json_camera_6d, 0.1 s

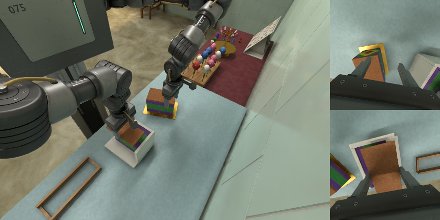R -167 81 666, -5 61 79, -55 64 -53, 76. L 31 -45 778, -6 61 79, -56 64 -53, 75. Base. Camera 741, 5 -61 -79
{"right": {"position": [-0.167, 0.081, 0.666], "rotation": [0.831, 0.467, -0.302, -0.554, 0.642, -0.530], "gripper": 0.076}, "left": {"position": [0.031, -0.045, 0.778], "rotation": [0.828, 0.470, -0.305, -0.558, 0.637, -0.533], "gripper": 0.075}, "base": [0.000, 0.000, 0.000]}

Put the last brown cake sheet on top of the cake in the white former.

{"right": {"position": [-0.167, 0.083, 0.669], "rotation": [0.831, 0.467, -0.303, -0.554, 0.642, -0.530], "gripper": 0.075}, "left": {"position": [0.031, -0.045, 0.778], "rotation": [0.828, 0.470, -0.305, -0.558, 0.636, -0.533], "gripper": 0.075}, "base": [0.000, 0.000, 0.000]}
